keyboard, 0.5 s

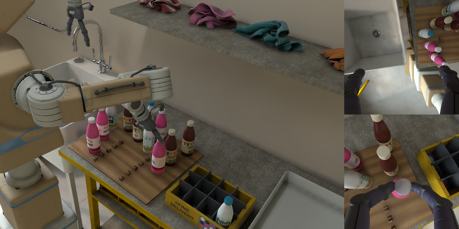R 10 839 1017, 47 86 22, 42 0 -91, 22, tips 0 -17 145, 0 21 146. L -377 598 1387, 0 100 0, 71 0 -70, 126, tips 0 75 146, 0 -74 147. Base. Camera 1051, 4 58 81, 100 -7 0

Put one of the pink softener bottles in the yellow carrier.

R> d53 r73 s27 e1 x15
